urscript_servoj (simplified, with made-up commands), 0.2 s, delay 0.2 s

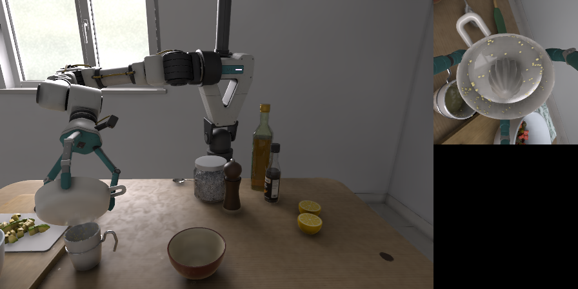R joints 110 118 -107 120 -114 31 -102, 509 -539 161, 84 -9 -53, 17 -89 42, 114, tips 0 -62 200, 55 31 200, -57 31 199. Torso joints 250. Base. Camera 994 -465 405, -87 39 -30, 41 91 0
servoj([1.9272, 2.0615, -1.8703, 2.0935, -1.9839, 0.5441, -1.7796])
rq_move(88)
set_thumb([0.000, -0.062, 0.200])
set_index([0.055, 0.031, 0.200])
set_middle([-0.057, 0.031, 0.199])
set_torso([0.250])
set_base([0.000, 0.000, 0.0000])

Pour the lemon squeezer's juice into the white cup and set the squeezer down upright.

servoj([1.8728, 1.9548, -1.6934, 2.1611, -1.8531, 0.9861, -1.7104])
rq_move(110)
set_thumb([0.000, -0.059, 0.200])
set_index([0.054, 0.030, 0.200])
set_middle([-0.051, 0.028, 0.200])
set_torso([0.249])
set_base([0.000, 0.000, -0.0001])
